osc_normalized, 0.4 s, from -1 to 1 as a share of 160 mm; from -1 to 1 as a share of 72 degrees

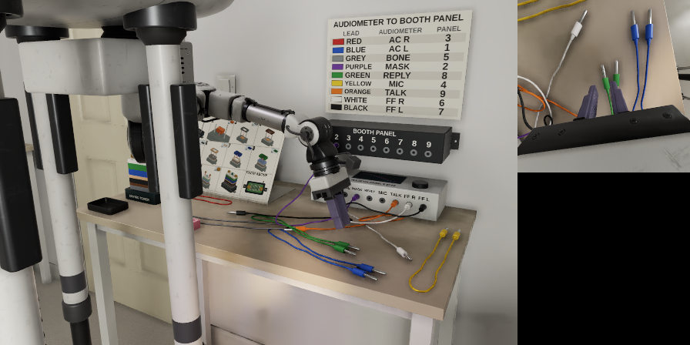R 546 -273 65, -2 -35 -94, -100 7 0, 23. Base. Camera -361 -603 438, 82 51 -26, 52 -85 -1

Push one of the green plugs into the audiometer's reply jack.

[-0.003, -0.097, -0.158, 0.000, 0.000, -0.004, 0.58, 0.000, 0.000, 0.000]
